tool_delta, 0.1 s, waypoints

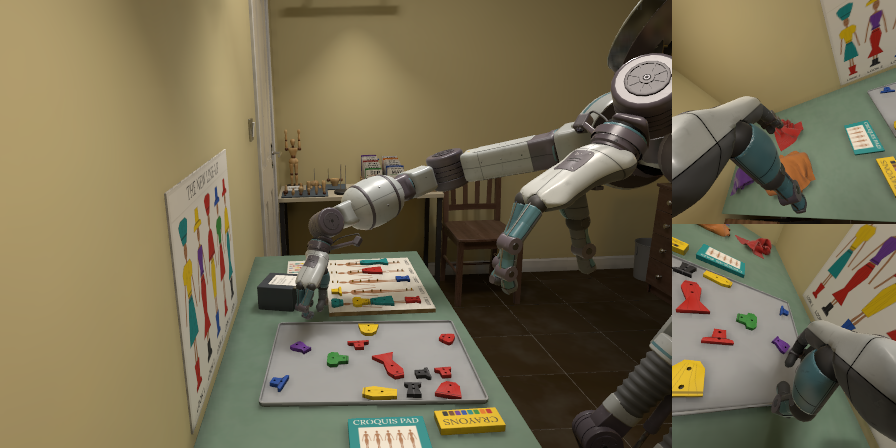R -71 594 1250, -1 100 -2, -46 -2 -89, 16, tips 24 32 134, 26 83 135, 9 55 93. L 277 242 640, -2 100 -1, 93 3 36, 119, tips 22 14 152, 30 -130 154, 6 -130 154. Base. Camera 645, -1 26 96, 100 2 0

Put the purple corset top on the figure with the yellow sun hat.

R523589512499498524500t500500500i500499500m500500500 L500500500500500500500 B500500500
